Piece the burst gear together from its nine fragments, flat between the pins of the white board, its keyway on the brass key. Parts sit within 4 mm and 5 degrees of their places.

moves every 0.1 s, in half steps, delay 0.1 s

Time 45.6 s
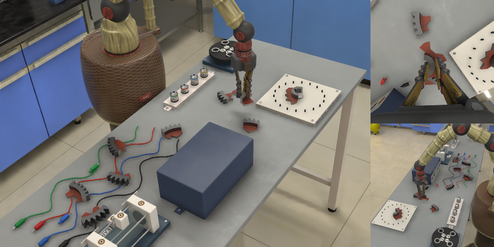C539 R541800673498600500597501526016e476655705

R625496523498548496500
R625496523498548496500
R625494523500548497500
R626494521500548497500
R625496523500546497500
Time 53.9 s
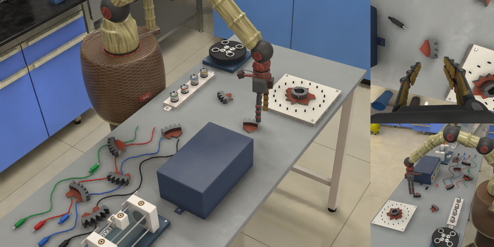C539 R552806644499600500531500595066e483671689

hold
R497494500
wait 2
R496496502
R496496502500500500477
R485504507
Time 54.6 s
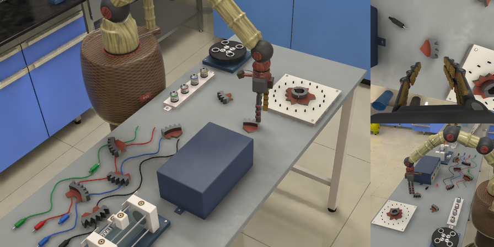C539 R552806643499600500531500595066e483671689

R471514516
R460528525500498500500
R455540526
R466544521
R483542509500500500470
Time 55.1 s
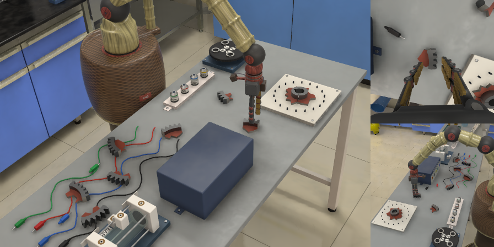C539 R545813648499600500530500595050e481670690

R496528502
R497512500
hold
hold
R496500502500500500495
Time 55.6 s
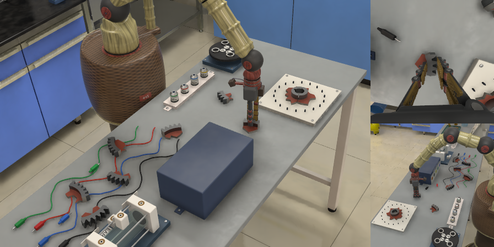C539 R544818648499600500530500595027e482673689

hold
R496490502
R496476502
R497458500
R499448501499496499500
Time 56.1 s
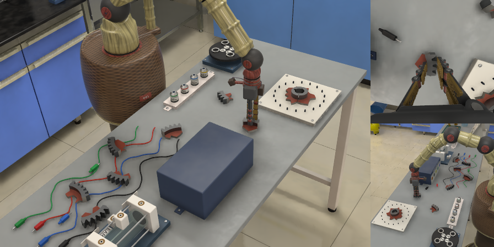C539 R544816648499600500530500595027e482672689

R503444511500478500500
R513442524500454500500
R526450536500436500500
R533462543500428500500
R535476547500424500500
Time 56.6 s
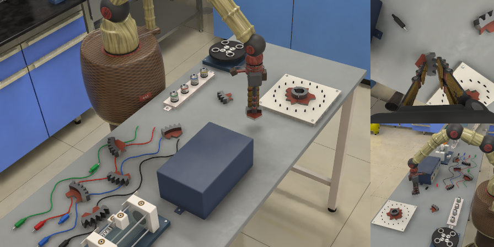C539 R548804654500600500496500600027e480664694

R536484549500424500500
R535490550500424500500
R535490550500424500500
R535492550501422499500
R538494550501424499500
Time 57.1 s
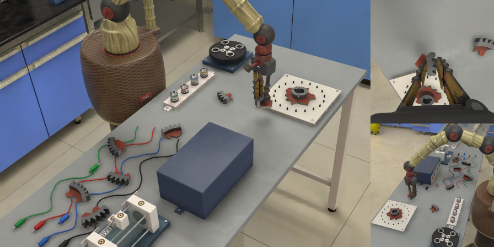C539 R558801666499600500434500575027e484664701

R538496550500424500500
R536496552500424500500
R536500552501424499500
R536504552501426499500
R534508546501442499500
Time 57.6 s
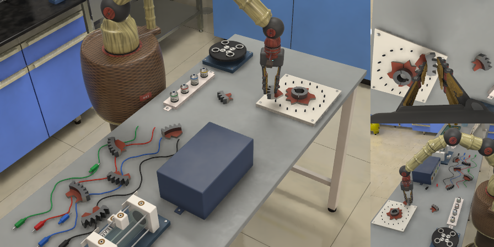C539 R568802679499600500401499516027e489667708

R528516540499468499500
R515516525499488499500
hold
R497494500501500499500
hold
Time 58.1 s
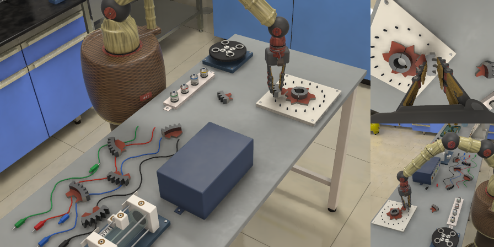C539 R574806686499600500400499495027e494671712

hold
R499498501
R501500501
R501502501
R499500501
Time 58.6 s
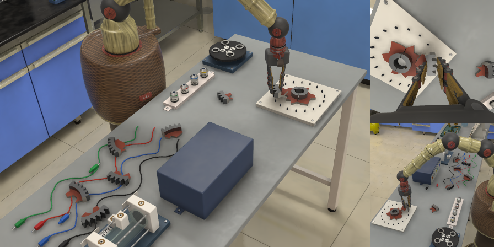C539 R574806686499600500400499495027e494671712

R496500502
R494500500
R496502502
R497506500
R497508500
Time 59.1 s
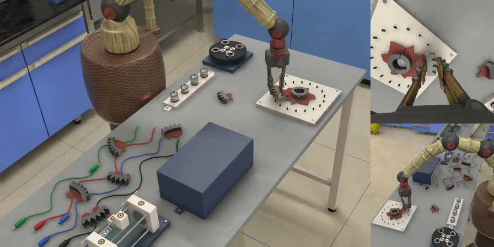C539 R574808686500600500400500495027e495672712

R497508500
R496506502
R496504502
R496504502
R497504500
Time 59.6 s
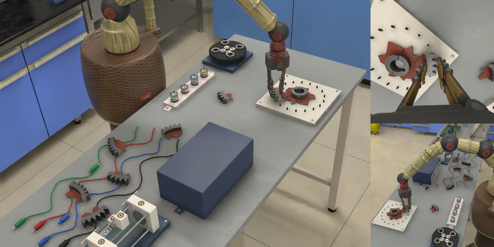C539 R574811686500600500400500495027e496674711

R497504500
R497502500
R496502502
R496504502
hold
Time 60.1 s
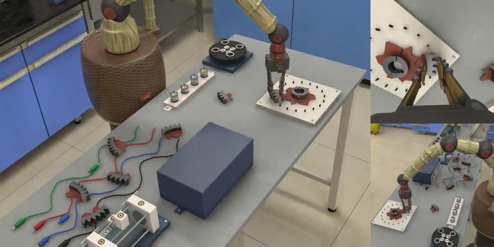C539 R574813686500600500400500495027e496676711

R497498500
hold
hold
R497498500500500500511
hold
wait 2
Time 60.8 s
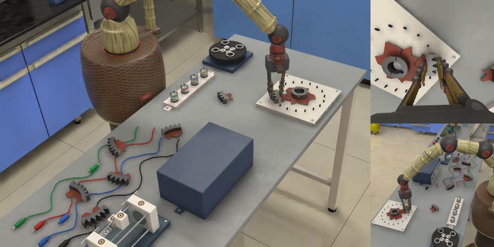C539 R574814686500600500400500495027e497676711

hold
hold
R496492502
R496478502
R496466502
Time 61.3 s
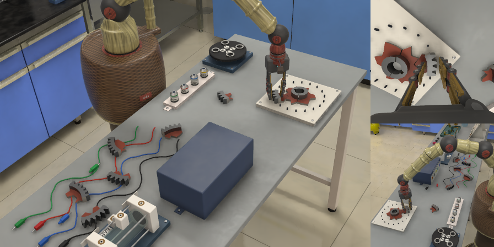C539 R574814686500600500400500495038e496676711

R490458499
R476460493500504500528
R444468483500512500500
R414476471500520500500
R389486460500534500500
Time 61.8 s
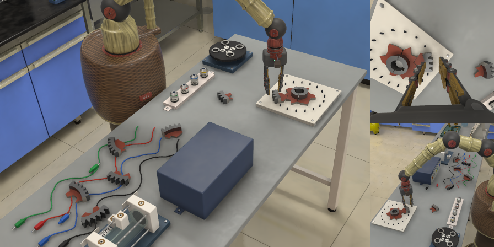C539 R569806684500600500400500499038e491669711

R377490455500544500500
R372494455501548501500
R373496456501550501500
R373498456500550503500
R375496455500550503500
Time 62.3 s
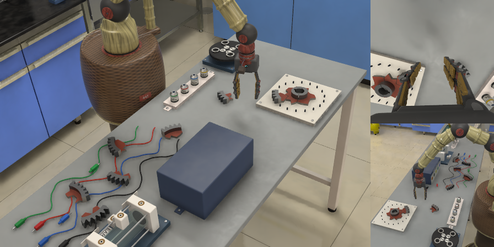C539 R539804673501600501406500535066e475656705

R375496455499548501500
R373496453499548501500
R372496455500548503500
R372496455500550503500
R375496455499550501500
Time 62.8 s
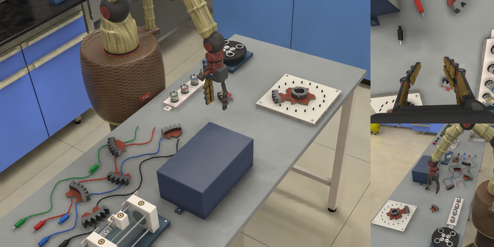C539 R507804661501600501430500572066e459649699

R376498456499548501500
R385500459500538503500
R399502464500528503500
R423504471499516501500
R444508480
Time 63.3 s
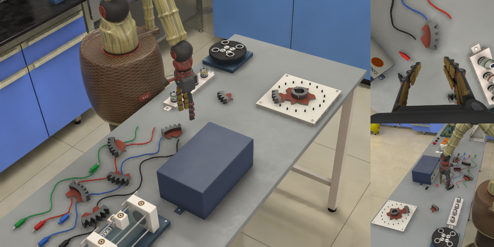C539 R478804650501600501461500592066e444645693

R471506489
hold
hold
R499496501
hold
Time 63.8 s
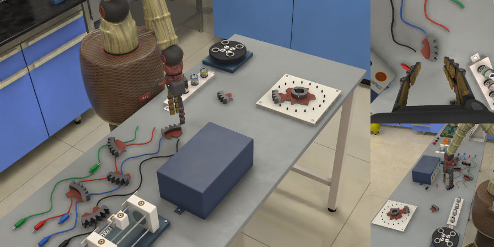C539 R471806647500600500464500593066e441646690

R497496500500500500475
R486504497
R469514495
R453530494
R452540493
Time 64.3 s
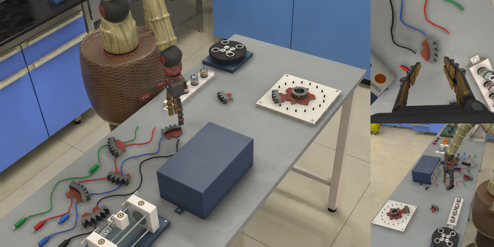C539 R468807647500600500463500593066e440646689

R463546495
R483540498500500500469
R496528502
hold
hold
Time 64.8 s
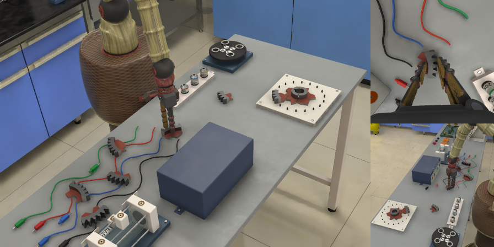C539 R461818646500600501463499593028e440653682

hold
R497498503500500500493
R497498503500500500504
R496488502
R496474502
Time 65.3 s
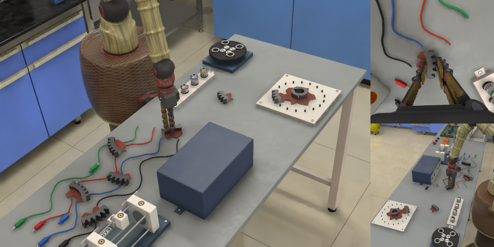C539 R462818646500600501463499593027e440653682

R500458500
R501450501
R519442510500502500500
R543438522500504500500
R574446535500508500500
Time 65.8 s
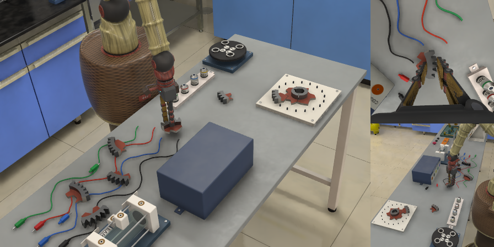C539 R463809646500600501464499593027e437646688

R600462546500510500500
R616480553500514500500
R621492555501514499500
R619496555500516497500
R617496554500516497500
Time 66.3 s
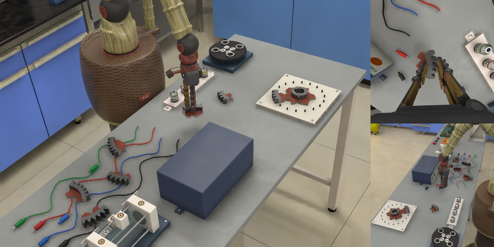C539 R488801658498600500473500596027e448644698

R616496556501516496500
R617496557503516497500
R619496555500516497500
R619496555500514497500
R619496555500514497500
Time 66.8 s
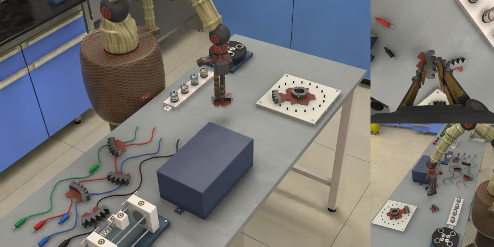C539 R518801672499600500487500599027e464648706

R619496555501516496500
R619496555500516497500
R616496556501516499500
R619494555501516499500
R619496555500516497500
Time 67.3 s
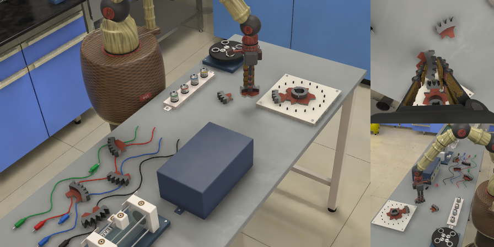C539 R549801686498600500500500600027e480657713

R617496554500516497500
R617496554500516497500
R616494556500514497500
R616496556500514497500
R609498551501512496500
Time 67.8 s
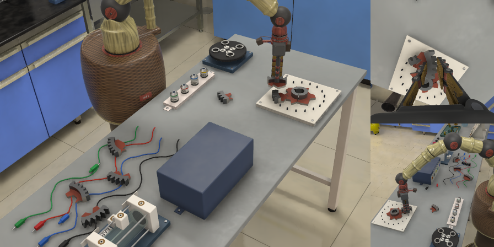C539 R580801701498600500514500599027e496670720

R597504546501510496500
R576510537
R553516526
R529514514
hold
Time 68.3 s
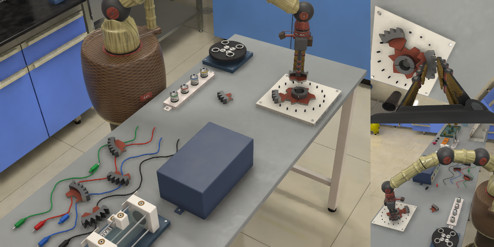C539 R603804712499600500521500598027e508688725

hold
hold
hold
R497498503
R497500503499498501500
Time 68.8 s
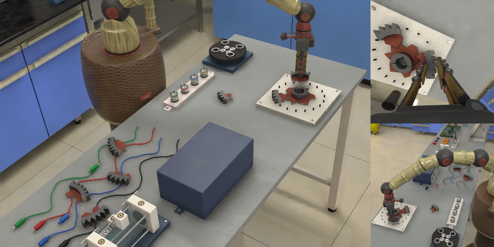C539 R604805712500600501521499598027e509690725

R494502503499496501500
R493500502500496500500
R493498502
R494498500
R496502502
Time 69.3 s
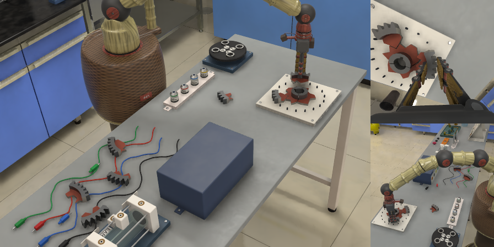C539 R604807713499600500519500598027e509691725

R497502500
R497502500
R497504500
R496506502
R496506502
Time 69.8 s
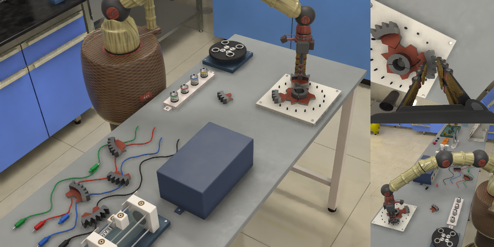C539 R604809713499600500519500598027e510692725

R496504502499498499500
R496504502
R496504502
R496504502
R496504499
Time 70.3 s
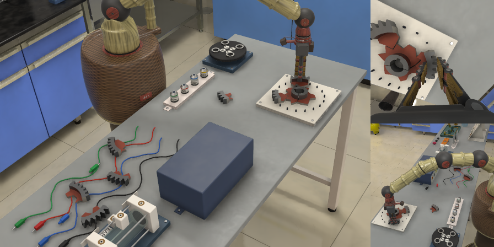C539 R604812713500600500518500598027e510694725

R496502499
R496502502
R496502502
R496500502
hold
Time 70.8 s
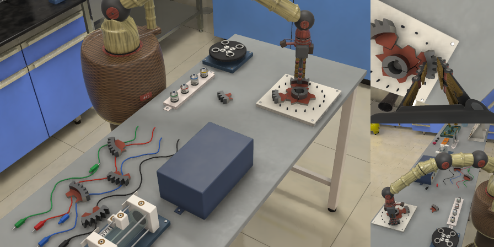C539 R604814713500600500518500598027e511695725

hold
R496494502
hold
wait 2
R497496500500500500511
hold
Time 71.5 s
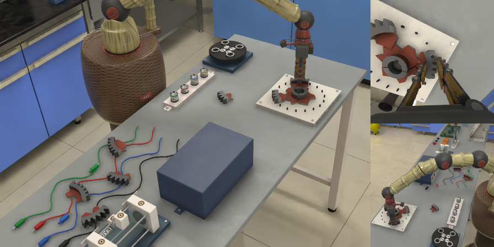C539 R604814713500600500518500598027e511695725

hold
hold
hold
hold
hold
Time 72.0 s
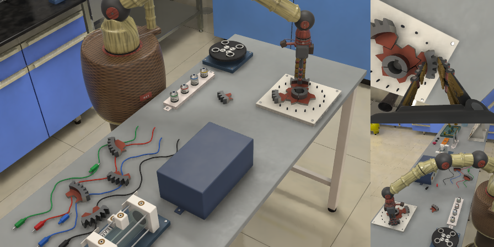C539 R604814713500600500518500598036e511695725

hold
R494494500
R496484502
R496472502
R493460499
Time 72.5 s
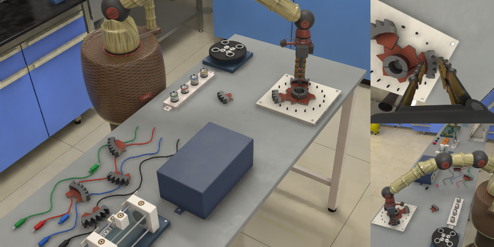C539 R604813713499600500518500598038e511695725

R484458493500500500528
R461464477500502500500
R437474459
R411482440500504500500
R398488430500504500500
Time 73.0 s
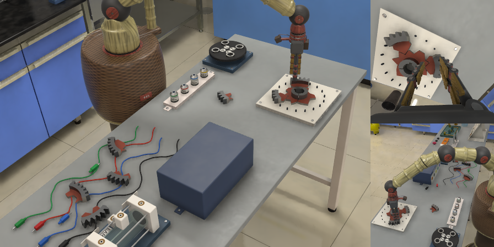C539 R596805707500600500519500598048e506684723

R391492426500506500500
R390496427501510501500
R390496427500510503500
R390496427500510503500
R391496426499510501500
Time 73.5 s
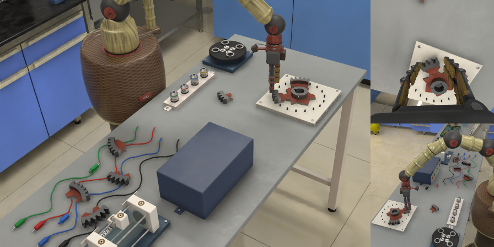C539 R568804687500600501526499597066e492668713

R391496426499510501500
R391496426499510501500
R391496426499512501500
R391496426499510501500
R390496427500510503500
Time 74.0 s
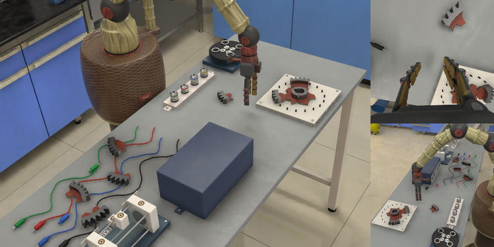C539 R541804668501600500535500594066e477659703

R391496426500510503500
R391496426499510501500
R391496426499510501500
R391496426499510501500
R391496426499512501500
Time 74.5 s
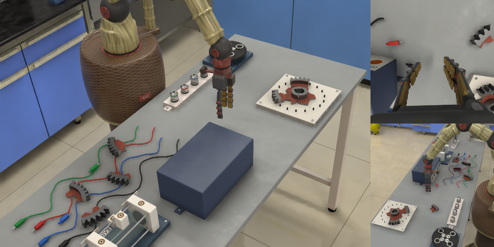C539 R514804649500600501543499590066e463654693

R391496426499512501500
R391496426499510501500
R389498425499510501500
R389498425499510501500
R389496425499510501500
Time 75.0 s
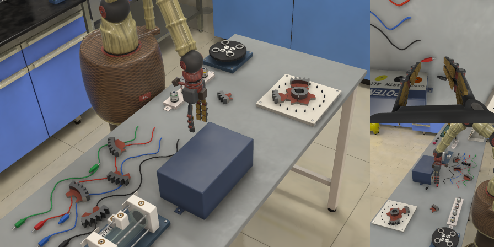C539 R486804629501600501552499586066e449652683

R392496425499510501500
R392496425499510501500
R391496423499510501500
R391496423499510501500
R389496425499512501500
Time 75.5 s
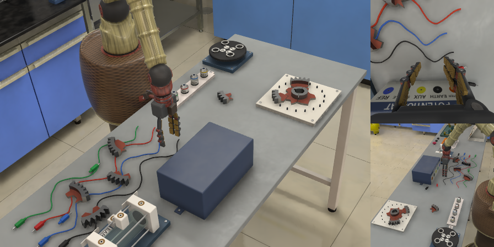C539 R459804610501600501559499581066e434654673

R391496426499512501500
R392496425499510501500
R392496425500510503500
R392498425499510504500
R394496426497510503500
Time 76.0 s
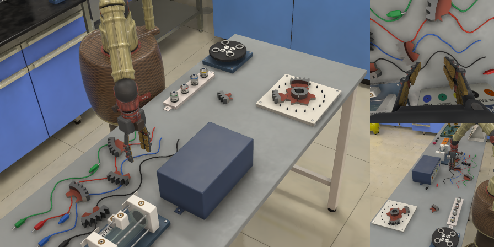C539 R431804590501600502567498575066e420658663

R395496427499510501500
R394496426499510501500
R394496426499510501500
R395496427497508503500
R402498434
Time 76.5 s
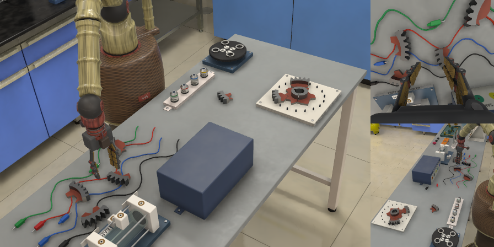C539 R404804570501600502573498568066e405667653

R414500442499502501500
R434504456499502501500
R453506468
R476504485
hold
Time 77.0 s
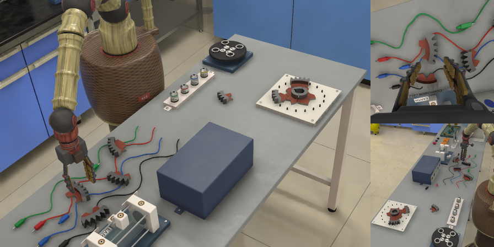C539 R385806557500600501574499567066e395678646

hold
hold
hold
hold
hold
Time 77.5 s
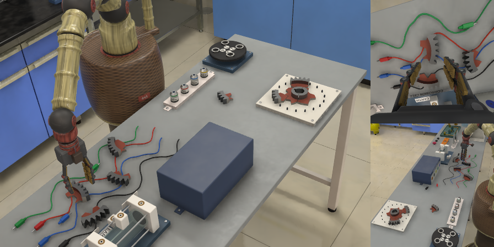C539 R385806557500600501574500567066e395679645

R504498504
hold
R503496506
hold
hold
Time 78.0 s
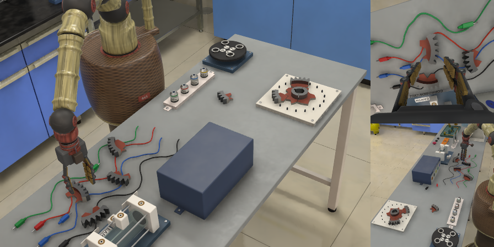C539 R386806557500600501574500567066e395679645

R492508520500500500477
R484522534
R481536543
R481540537
R489542526
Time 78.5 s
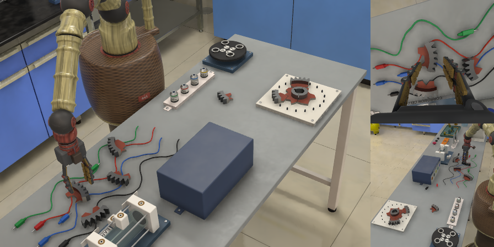C539 R382812563500600501574500567060e393678647

R497536511500500500468
R501520501
R501506501
hold
R500492506
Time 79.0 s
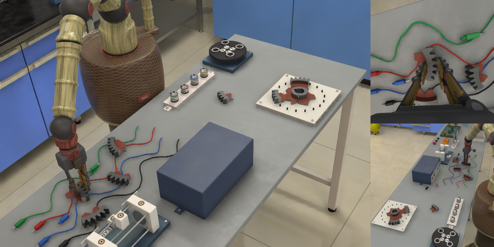C539 R381819565500600501574499567028e392682645

R500480506
R500464503497500500495
R503448503
R509440508500500500500
R530436523500498500500
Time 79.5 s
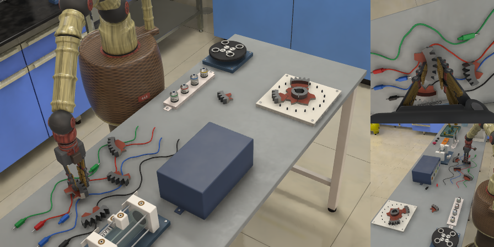C539 R382812565500600500574500567027e392678648

R556436540500494500500
R585452559500488500500
R602468573501482501500
R611486578503478500500
R611492578501474499500
